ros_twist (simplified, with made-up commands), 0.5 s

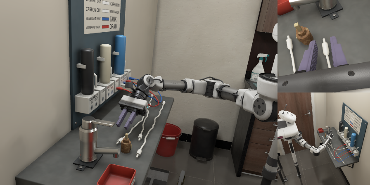R 765 56 67, 22 80 -56, 96 -26 1, 25. Camera 569 839 466, 17 -93 -31, -98 -20 7

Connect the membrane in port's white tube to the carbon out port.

twist: {linear: {x: -0.001, y: 0.011, z: -0.028}, angular: {x: 0.00, y: 0.00, z: 0.03}}
gripper: {position: 0.020}
